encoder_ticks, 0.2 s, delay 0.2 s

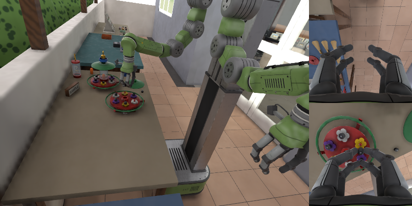R joints -21 -3 37 70 133 131 -84, 476 -46 125, 0 0 -100, -54 -84 0, 12, tips 18 -13 147, 18 15 147, -18 6 144, -18 -7 144. L joints 83 1 63 53 70 -160 -15, 134 655 269, 0 0 -100, -100 3 0, 36, tips 18 26 146, 18 -26 146, -18 -26 146, -18 26 146. Torso joints 839. Base. Camera 544 878 611, -22 -81 -54, -97 18 13
1813,2020,2467,2840,3556,3538,1088,12,18,-13,147,18,15,147,-18,6,144,-18,-7,144,2997,2062,2760,2653,2850,229,1880,36,18,26,146,18,-26,146,-18,-26,146,-18,26,146,839,0,0,2048

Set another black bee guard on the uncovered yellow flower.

1814,2031,2440,2835,3580,3502,1109,0,18,-5,144,18,5,143,-18,4,143,-18,-5,144,2997,2063,2760,2653,2849,229,1880,36,18,26,146,18,-26,147,-18,-26,147,-18,26,147,839,0,0,2048
